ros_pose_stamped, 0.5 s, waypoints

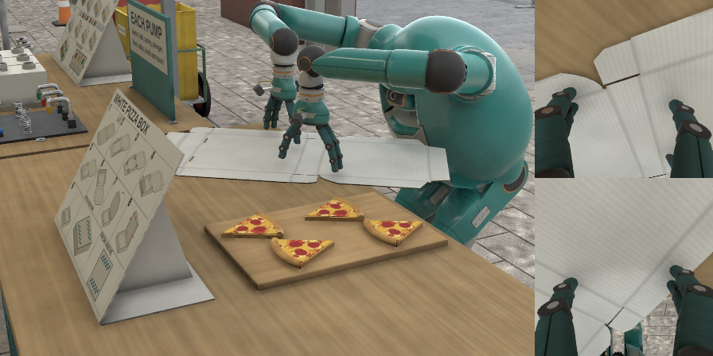R 487 -38 36, 1 0 -100, 5 -100 0, 126, tips 0 -75 146, 12 71 148, -12 70 148. L 525 180 35, 1 -1 -100, 56 -83 1, 126, tips 0 73 146, 12 -73 147, -12 -73 147. Base. Camera 1321 1634 647, -40 -84 -37, -90 43 0
right_pose: {position: {x: 0.4866, y: -0.0384, z: 0.0357}, orientation: {x: -1.000, y: -0.024, z: -0.004, w: 0.001}}
right_gripper: {position: 0.1261}
right_thumb: {thumb_x: 0.0000, thumb_y: -0.0746, thumb_z: 0.1457}
right_index: {index_x: 0.0115, index_y: 0.0710, index_z: 0.1476}
right_middle: {middle_x: -0.0115, middle_y: 0.0699, middle_z: 0.1479}
left_pose: {position: {x: 0.5247, y: 0.1796, z: 0.0351}, orientation: {x: 0.956, y: 0.293, z: 0.003, w: 0.006}}
left_gripper: {position: 0.1261}
left_thumb: {thumb_x: 0.0000, thumb_y: 0.0732, thumb_z: 0.1459}
left_index: {index_x: 0.0115, index_y: -0.0731, index_z: 0.1471}
left_middle: {middle_x: -0.0115, middle_y: -0.0732, middle_z: 0.1468}
base: {forward: 0.0000, left: 0.0000, turn_left: 0.000}

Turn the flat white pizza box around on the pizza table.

right_pose: {position: {x: 0.5966, y: -0.0380, z: 0.0452}, orientation: {x: -0.998, y: -0.060, z: -0.005, w: -0.030}}
right_thumb: {thumb_x: 0.0000, thumb_y: -0.0756, thumb_z: 0.1457}
right_index: {index_x: 0.0115, index_y: 0.0732, index_z: 0.1467}
right_middle: {middle_x: -0.0115, middle_y: 0.0733, middle_z: 0.1469}
left_pose: {position: {x: 0.5035, y: 0.1793, z: 0.0442}, orientation: {x: 0.993, y: 0.112, z: 0.004, w: 0.029}}
left_thumb: {thumb_x: 0.0000, thumb_y: 0.0750, thumb_z: 0.1457}
left_index: {index_x: 0.0115, index_y: -0.0741, index_z: 0.1470}
left_middle: {middle_x: -0.0115, middle_y: -0.0742, middle_z: 0.1468}
base: {forward: 0.0001, left: -0.0001, turn_left: 0.000}
